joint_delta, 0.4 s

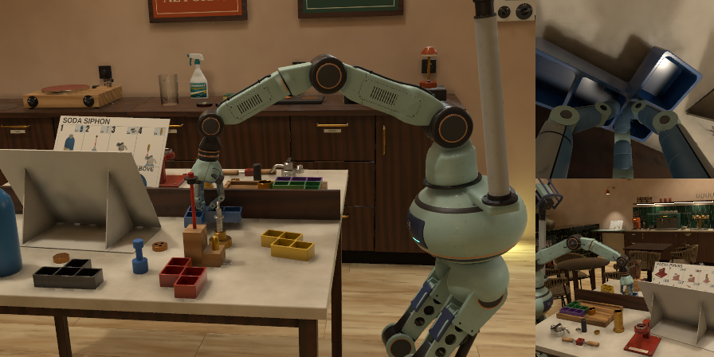R joints 2 52 58 0 54 5, 678 -26 903, 15 -1 -99, 98 -12 15, 0, tips 0 -14 145, 5 0 146, -5 0 146. Torso joints 274. Base. Camera 629 1776 1493, -8 -96 -27, -100 9 -4

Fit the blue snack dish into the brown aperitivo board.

R506428471506599498527t500520488i470485474m531486474
